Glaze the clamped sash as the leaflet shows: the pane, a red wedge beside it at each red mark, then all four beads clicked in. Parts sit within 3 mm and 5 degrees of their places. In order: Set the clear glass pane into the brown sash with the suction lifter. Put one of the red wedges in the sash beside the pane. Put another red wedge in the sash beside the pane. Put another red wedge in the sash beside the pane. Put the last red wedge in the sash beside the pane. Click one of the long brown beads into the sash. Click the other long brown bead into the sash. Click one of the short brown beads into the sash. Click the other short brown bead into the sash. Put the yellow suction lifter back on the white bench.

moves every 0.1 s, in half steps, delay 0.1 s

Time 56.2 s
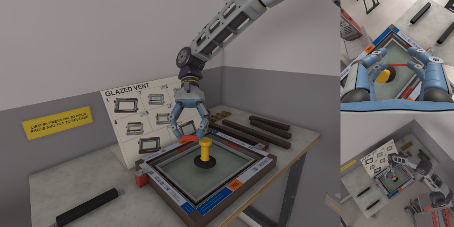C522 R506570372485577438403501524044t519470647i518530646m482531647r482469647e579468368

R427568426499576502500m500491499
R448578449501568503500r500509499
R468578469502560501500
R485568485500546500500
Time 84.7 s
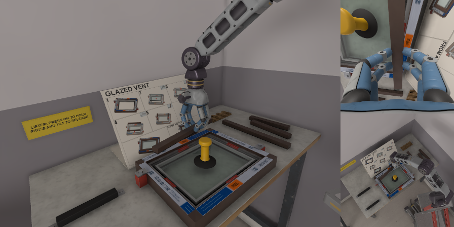C522 R517583412496600496428500570019t519483646i518518646m482518646r482483645e581466367

R496530494499518502500
R500514500499508502500
hold
hold
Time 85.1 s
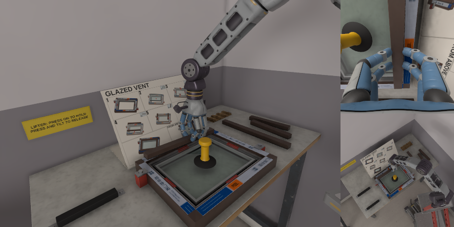C522 R515590410494600496440500580019t519483646i518518646m482518646r482483645e579469368

hold
hold
R500508500
R502516501
R502520501
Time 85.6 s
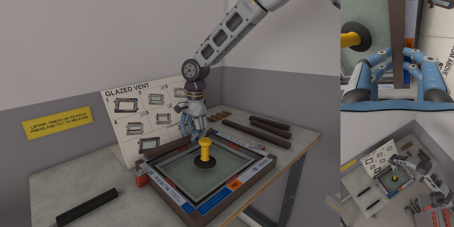C522 R515591410494600496440500580019t519483646i518518646m482518646r482483645e579469369

R504514502
R508510506
R515506511
R511504509503500499500
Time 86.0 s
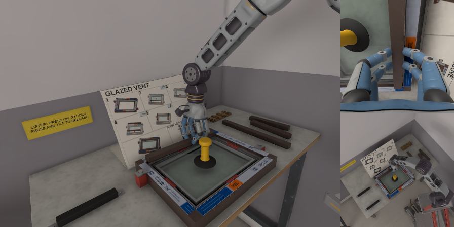C522 R517594411494600496440500580019t519483646i518518646m482518646r482483645e578470370

R504502506504500495500
R500504504505500493500
R498506504505500493500
R497506503
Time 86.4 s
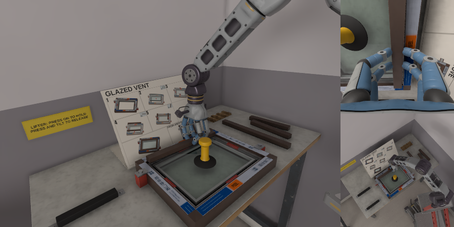C522 R517595411497600498440500580019t519483645i518518646m482518646r482483646e578471370

R494506504502500496500
hold
hold
hold
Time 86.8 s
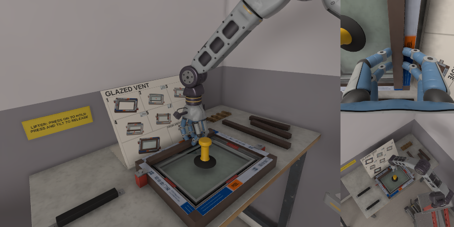C522 R516596412499600499440500580019t519483646i518518646m482518646r482483645e576472370

R499500502t500513495i500480492m500481493r500518493
R499498502501500498500t500499500i500499500m500499500r500501500
Ri500501500m500501500r500499500
hold
Rt500500499i500501500
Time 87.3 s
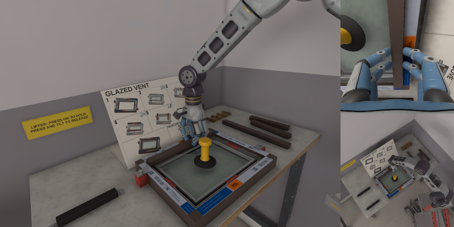C522 R516595412500600499440500580024t519480646i518520646m482520646r482480646e576472369

Rm500501500r500500499
R502498501t500496500i500505500m500504500r500496500
R502494501t500492500i500509500m500509500r500491500
R500488500t500492500m500507500
R501486498t500495500i500505500r500495500
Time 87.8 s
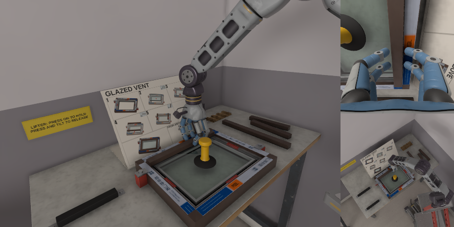C522 R516595412500600499440500580036t519474646i518526646m482525646r482475646e576472369

R501484498i500501500
R499486497t500500501i500499501m500499501r500501501
R492490494t500503501i500496501m500496501r500504501
R487494490i500495500
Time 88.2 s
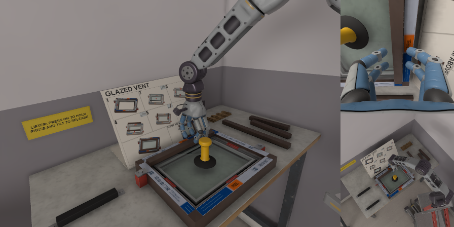C522 R516592411500600499440500580041t519471646i518528647m482528647r482472647e577470368

R484496487t500505500i500494500m500494500r500505500
R482498486t500505500i500494500m500494500r500506500
R480500485t500505500i500494500m500494500r500506500
R480502485t500505500i500494500m500494500r500506500
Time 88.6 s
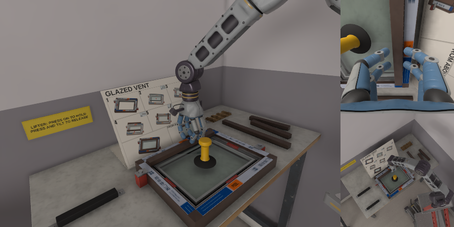C522 R513591409500600499440500580028t519477647i518522647m482521647r482478647e576471367

R481502488t500505500i500494500m500494500r500506500
R483502488t500505500i500494500m500494500r500506500
R488502493t500505500i500494500m500494500r500506500
Rt500505500i500494500m500494500r500506500
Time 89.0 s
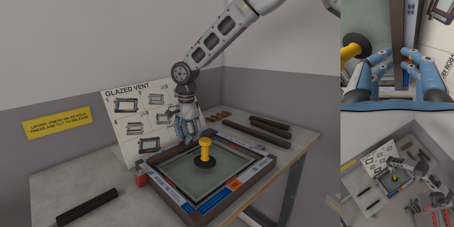C522 R510591407500600499440501580017t519483647i518516647m482515647r482484647e574472366

R500502500t500505500i500494500m500494500r500506500
R500504500t500505500i500494499m500494499r500506499
R500508500t500505500i500494499m500494499r500506499
R500512500t500505500r500505500
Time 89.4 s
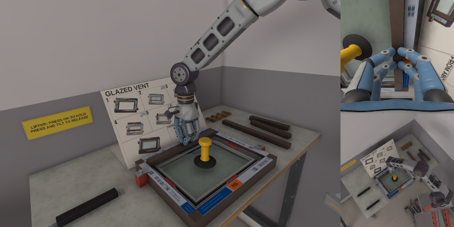C522 R509592406500600499440501580002t519490647i518508647m482508647r482492647e573472366

R500514500t500505500i500497500m500497500
R500520500t500506497i500491496m500490496r500509496
R500524500t500518490i500474485m500473485r500526485
R500528500t500529481i500461471m500460470r500539471
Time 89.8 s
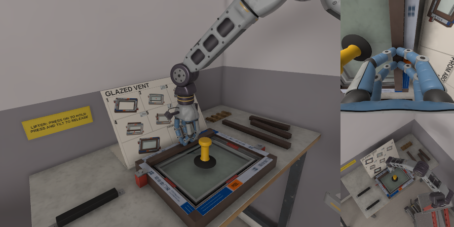C522 R509593406500600500440500580000t519492647i518504646m482506647r482494647e573473366

R503526499500500500500t500531480i500460468m500458467r500541468
R503522499
R502508501
R500492500
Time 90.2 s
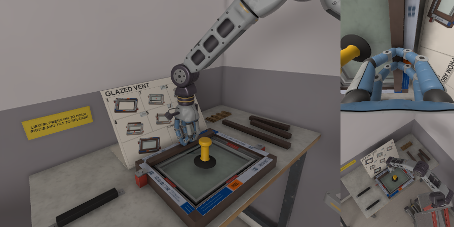C522 R509593406499600500439500579000t519494646i518503645m482505646r482496645e573473366

R500490500
Rt500529481m500459468
R500498500
hold
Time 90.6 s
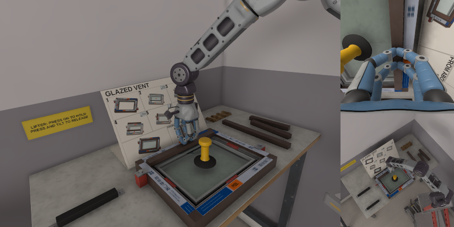C522 R509592406500600500439500580000t519494645i518503645m482505646r482496645e573472366

hold
R513482505500486500500t500525484i500465474m500463473r500535474
R529468513500472500500t500507494i500487490m500485490r500514490
R568466529500452500500t500485500i500516500m500514500r500486500
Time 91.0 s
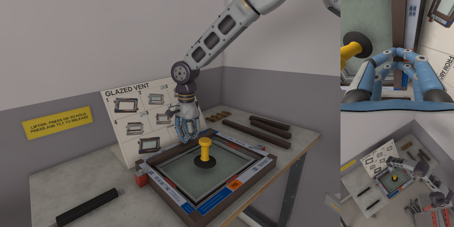C522 R510591406500600500437500578000t519494645i518503645m482505646r482496645e574472365

R602482541500438500500t500476501i500527501m500525501r500475501
R625490553500434500500i500526503m500525502r500476502
R629498555501436498500t500488501m500516501
R631502556501436498500m500506500
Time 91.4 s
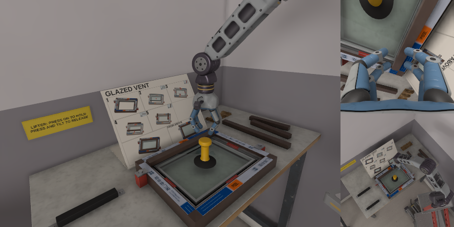C522 R531586415499600500410499543039t519471646i518526646m482527646r482474646e585463368

R630504553501438498500r500498500
R628508552499438497500
R628510552499436497500t500501500i500499500r500501500
R627514554500434500500
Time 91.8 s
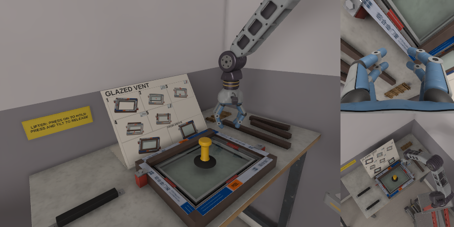C522 R557587426500600500400500501044t519470646i518530647m482529646r482470646e598458373

R624516551500434500500
R605520545501438498500m500499500
R583520535501444498500
R551520522501456498500
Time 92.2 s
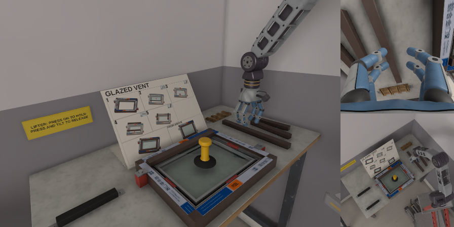C522 R580590436499600500409499458042t519471646i518529647m482529646r482471646e610457380

R530518511501468498500
hold
R504504502500494500500
hold
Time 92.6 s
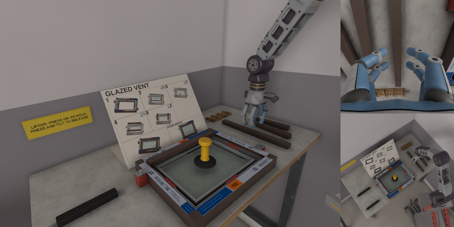C522 R586593438500600500419500441042t519471646i518529647m482529646r482471646e613458383

hold
hold
R500518500
R500534500
R502542501
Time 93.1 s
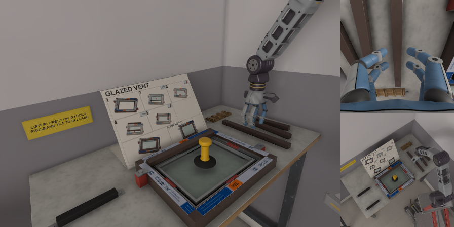C522 R586594439500600500419500441042t519471646i518529647m482529646r482471646e613459384

R502534501t500501500i500498500m500499500r500501500
R500530500t500505500i500495500m500495500r500505500
R500526500t500508500i500492500m500492500r500508500
R500516500t500510500i500490500m500489500r500511500
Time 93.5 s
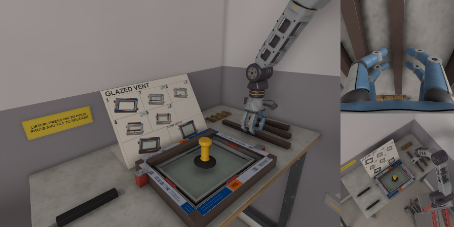C522 R586601439500600500419500441040t519471646i518528647m482528646r482471646e611463388

Rt500504500i500495500m500495500r500505500
Rt500504500i500495500m500495500r500505500
Rt500508497i500488496m500489496r500511496
Rt500520492i500472487m500473487r500528487
Rt500529485i500460475m500460476r500540476
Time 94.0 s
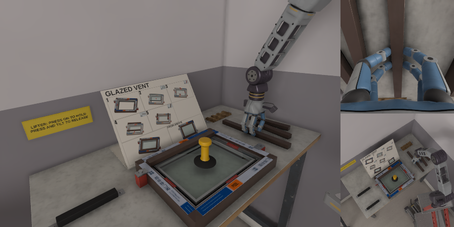C522 R586604439500600500419500441023t519481646i518519647m482519647r482480647e610464389

Rt500526486i500462478m500463479r500538478
Rt500525487i500464479m500465480r500536480
Ri500464480m500465481
Ri500463479m500465480
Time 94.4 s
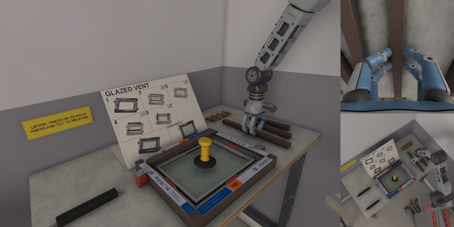C522 R586604439500600500419500441019t519483645i518518646m482517645r482482646e610464389

hold
R500484500
R498458499500502500500
R491436485500516500500
R480428465500538500500
R464436437498552499500
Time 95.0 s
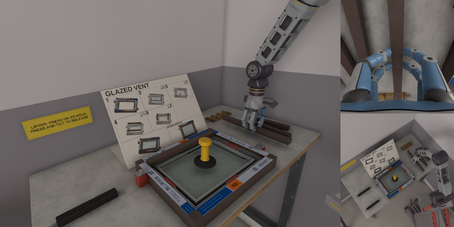C522 R586599439500600500418500442019t519483646i518518646m482517645r482482646e612460384

R448452413496558498500
R437470397496558498500
R433480391498556499500
R433488391497552501500
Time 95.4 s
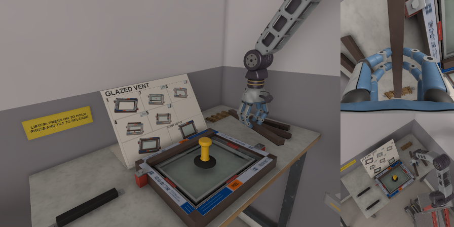C522 R576586422500600498402500480019t519483645i518518646m482517645r482482646e610452371

R433494391497550501500
R433498393496550500500
R432500390496550500500
R431502392497552503500
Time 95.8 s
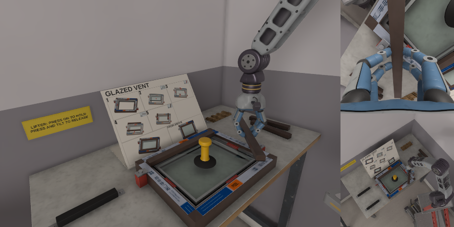C522 R564585402500600498401500511019t519483645i518518646m482517645r482482646e605448359

R429504391497552503500
R429506396497552503500
R431510397497554503500
R437512408497552503500
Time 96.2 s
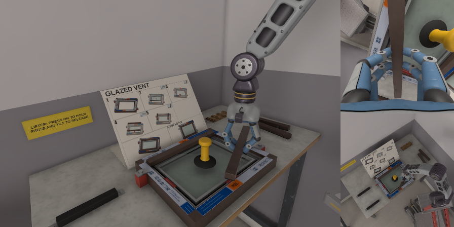C522 R548585378498600496413500550019t519483645i518518646m482517645r482482646e598447349

R447514425497546503500
R463514449498538504500
R479514472499528502500
R492510488497518501500
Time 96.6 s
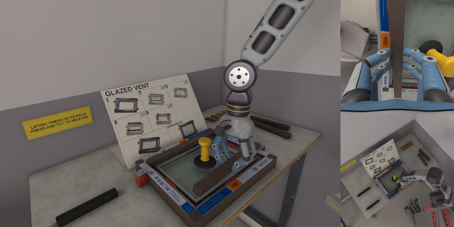C522 R538588362495600496434500575019t519483645i518518646m482517645r482482646e592449343

R495506496
hold
R500500500500500500500
hold
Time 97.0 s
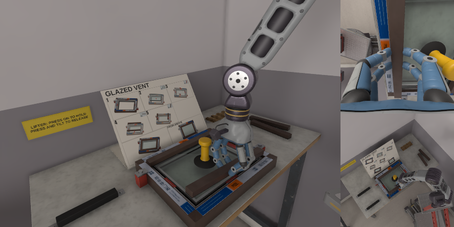C522 R537590360495600496440500580019t519483645i518518646m482517645r482482646e591449342

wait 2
R500506500
R498514499502498501500
R500516500
R502514501
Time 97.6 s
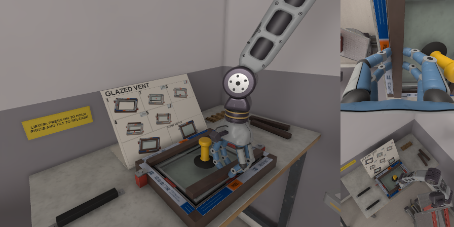C522 R536591360494600496440500580019t519483645i518518646m482517645r482482646e590450343

R508508508
R513506510
R511504509502500496500
R505508504505500493500
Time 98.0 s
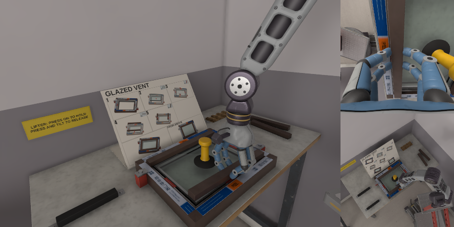C522 R538593361494600497439499580019t519483645i518518646m482517645r482482646e589451344

R504510502505500493500t499525487r500537479
R503510497505500493500
R502508494
R503506493502500496500
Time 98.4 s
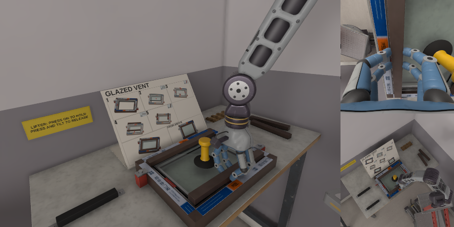C522 R538595361498600500439499580019t518483645i518518646m482518645r482482646e587452343

R502504494
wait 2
R500498500t500520491i500471486m500472487r500528486
Rt500507498i500489497m500490497r500510497
Rt500499500i500500501m500500501r500501500
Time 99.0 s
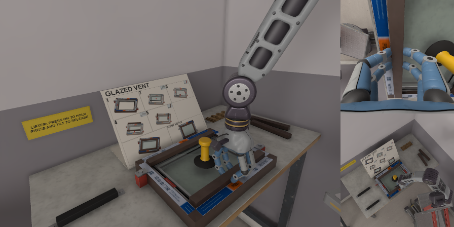C522 R538596360499600500440500580019t518483646i518518646m482518645r482482646e586452343

R500498500501500498500i500501500m500501500r500499500
hold
Rt500500499i500500499m500500499
R500498500t500498499i500502499m500502499r500498499
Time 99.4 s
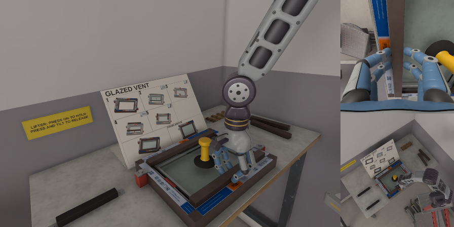C522 R538595360500600500440500580024t518480646i518520647m482520647r482480646e586452342

R500494500t500492500i500507500m500507500r500493500
R499488502t500491501i500508500m500508500r500491500
R499486502t500494501
R499484502r500497501
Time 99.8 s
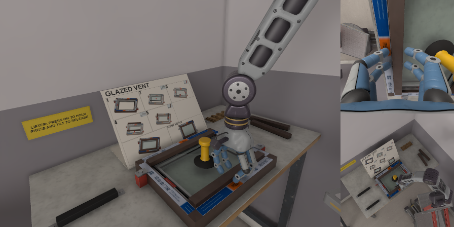C522 R538594360500600500439500580036t518474646i518526646m482525646r482475646e587452342

R500486500t500501500i500498500m500499500r500501500
R500490500t500504500i500496500m500496500r500504500
R500494500r500505500
Rt500504500i500496500m500496500
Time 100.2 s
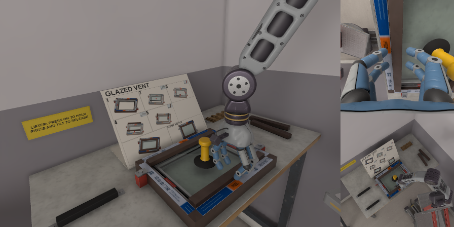C522 R538591360500600500440500580038t518473646i518527646m482527646r482473646e589450341

Rt500504500i500496500m500496500r500504500
Rt500504500i500496500r500504500
Rt500504500i500496500m500496500r500504500
Rt500504500i500496500r500504500
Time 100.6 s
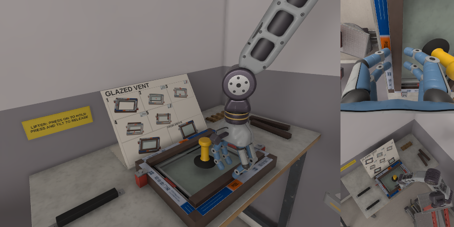C522 R538591361500600500439500580028t518478646i518522646m482522646r482478646e589450341

R498502499t500504500i500496500m500496500r500504500
Rt500504500i500496500r500504500
R500502500t500504500i500496500m500496500r500504500
R502502501t500504500i500496500r500504500
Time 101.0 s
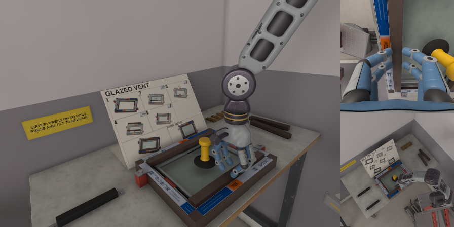C522 R538591360500600500439500580018t518483646i518518646m482518646r482482646e589450341

R500506500t500504500i500496500m500496500r500504500
R500508500t500504500i500496500r500504500
R500512500t500504500i500496500m500496500r500504500
R500514500t500504500i500496500r500504500
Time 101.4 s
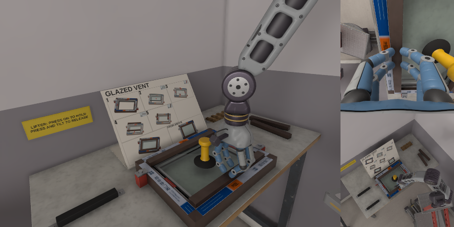C522 R538592360500600500439500580009t518488646i518513646m482515646r482487646e588451342

R500516500t500504500i500496500m500496500r500504500
R500522500t500504500r500505500
R500526500500500500500t500505500i500495500m500496500
R500526500m500496500r500505500
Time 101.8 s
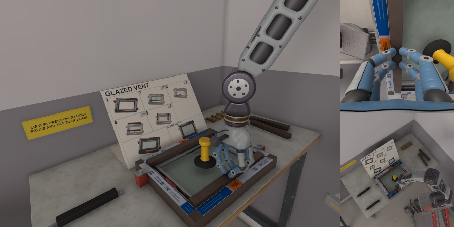C522 R538593360500600500440500580004t518491646i518512646m482511646r482489646e588451342

R499524502t500504500i500495500
R499510502i500494500m500496501r500505500
R499494502
R500492500i500494499m500497500r500504499
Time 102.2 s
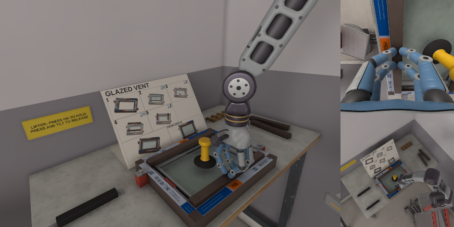C522 R538593361499600500440500580002t518493647i518511647m482507646r482492647e588451342

Rt500507497i500490496m500490496r500510496
Rt500519490i500474485m500474484r500527485
Rt500529481i500461471m500461470r500539471
Rt500529480i500459469m500460468r500541468
